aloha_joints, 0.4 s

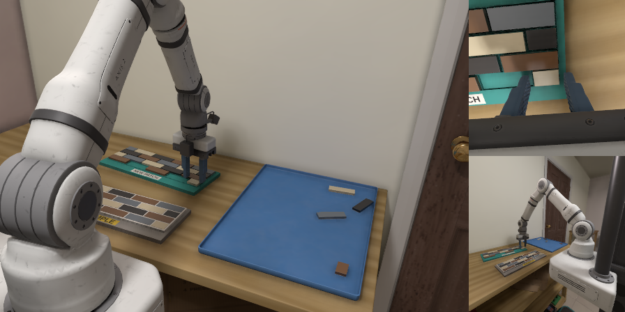R joints -7 41 104 0 34 13, 592 69 38, 1 0 -100, -10 -99 0, 43. Torso joints 548. Base. Camera -263 -399 549, 84 34 -42, 39 -92 4
[-0.129, 0.723, 1.811, 0.001, 0.601, 0.234, 0.39, 0.548, 0.000, 0.000, 0.000]

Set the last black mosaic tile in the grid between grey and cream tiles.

[-0.032, 0.698, 1.790, 0.001, 0.646, 0.189, 0.30, 0.548, 0.000, 0.000, 0.001]
